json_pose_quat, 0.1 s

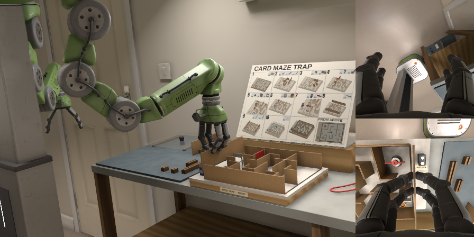R 397 -359 108, 0 2 -100, -1 100 2, 0, tips 18 -7 145, 18 6 146, -18 6 146, -18 -7 146. L 341 467 137, 0 0 -100, 83 -55 0, 126, tips 18 74 147, 18 -74 147, -18 -74 147, -18 74 147. Base. Camera -624 -1189 462, 71 68 -18, 68 -73 -10
{"right": {"position": [0.397, -0.359, 0.108], "rotation": [0.002, 0.004, -1.000, -0.010], "gripper": 0.000, "thumb": [0.018, -0.007, 0.145], "index": [0.018, 0.006, 0.146], "middle": [-0.018, 0.006, 0.146], "ring": [-0.018, -0.007, 0.146]}, "left": {"position": [0.341, 0.467, 0.137], "rotation": [0.001, -0.881, -0.473, 0.001], "gripper": 0.126, "thumb": [0.018, 0.074, 0.147], "index": [0.018, -0.074, 0.147], "middle": [-0.018, -0.074, 0.147], "ring": [-0.018, 0.074, 0.147]}, "base": [0.000, 0.000, 0.000]}

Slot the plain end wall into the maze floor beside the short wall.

{"right": {"position": [0.398, -0.358, 0.091], "rotation": [0.001, 0.004, -1.000, -0.008], "thumb": [0.018, 0.022, 0.126], "index": [0.018, -0.033, 0.115], "middle": [-0.018, -0.035, 0.114], "ring": [-0.018, 0.033, 0.115]}}
